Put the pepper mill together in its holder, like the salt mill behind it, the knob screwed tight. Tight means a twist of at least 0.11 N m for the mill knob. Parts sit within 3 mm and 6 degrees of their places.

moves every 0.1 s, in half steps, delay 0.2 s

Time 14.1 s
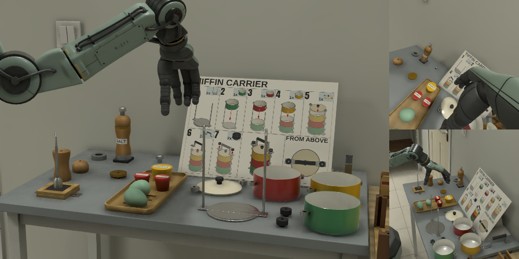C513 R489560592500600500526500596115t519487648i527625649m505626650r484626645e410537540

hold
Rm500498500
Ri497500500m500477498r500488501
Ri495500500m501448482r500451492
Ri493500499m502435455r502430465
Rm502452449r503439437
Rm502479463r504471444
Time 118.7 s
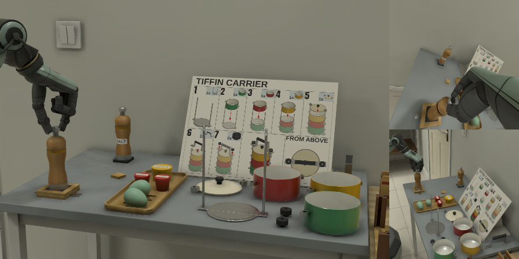C513 R415576598500600500572500570011t519535648i522578649m509553579r486551570e345568526

Rt490509500i509492500m500500502r500500502
Rt500511500i502490499m500500502
Rt509514499i495487497
Rt513515497i493485495r500500501
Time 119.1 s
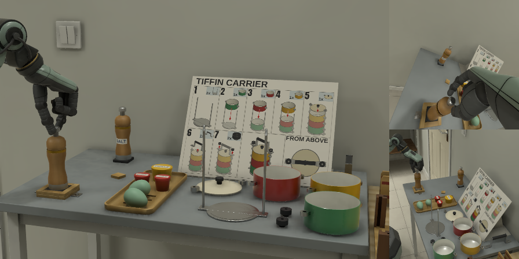C513 R415576598500600500572500570004t504540648i536572650m508553581r486551573e345568526

Rt513508498i494490496m500500501
Rt513508498
Rt514508498i494490496r500500501
Rt515510497i494490495
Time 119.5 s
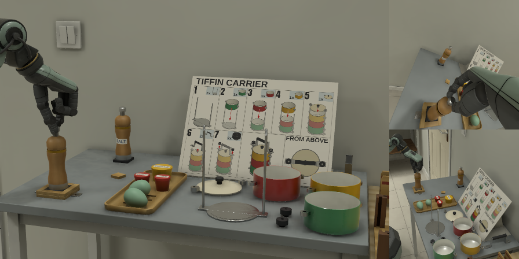C513 R415576598500600500572500570000t507545648i534568649m508553583r486550574e345568526

Rt515511496i493490495
Rt516512496i494489495
Rt517514495i495488495
Ri496487495
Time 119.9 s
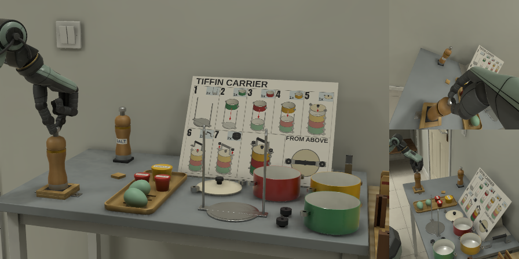C513 R415576598500600500572500570000t508542648i529570649m508553583r486550575e345568526

Rm500500501
Rt510515496i499489496
Rt506506498i501497499
Rt501491501i499511502
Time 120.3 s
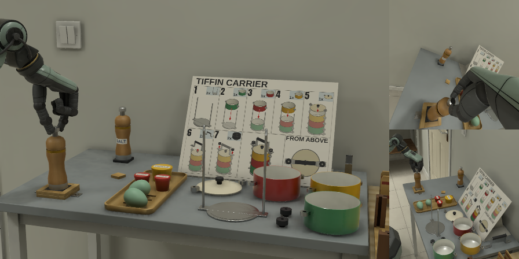C513 R415576598500600500572500570004t519539648i521571649m509553584r486550575e345568526

Rt500486502i498515502
hold
Rt499495500
Rt499498500i500501500
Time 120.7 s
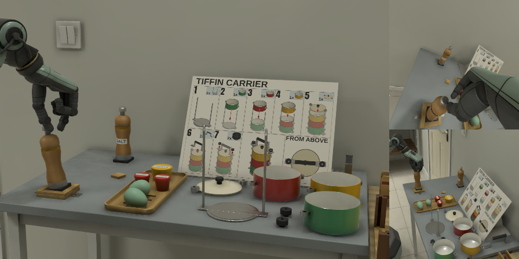C513 R415576598500600500572500570007t521539647i521575649m508553584r486550575e345568526

Rt499500500
Rm500500501r500500501
Rt499500501i499500501m499499505r500498504
Rr500498505
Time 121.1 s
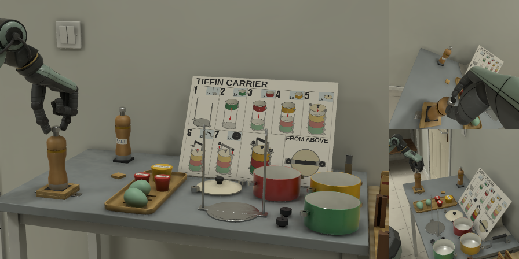C513 R415576598500600500572500570014t520534647i521579649m509553584r486550575e345568526

hold
Ri500499500m500500502
hold
Rt500501500i500498500
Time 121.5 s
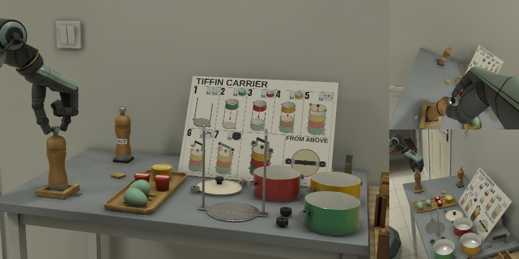C513 R415576598500600500572500570013t519533648i520580650m508552589r486548579e345568526

Rt500504500i500495500
hold
Rt500504500i501495500
Rt500504500i500499500
Rt500500499i500498500
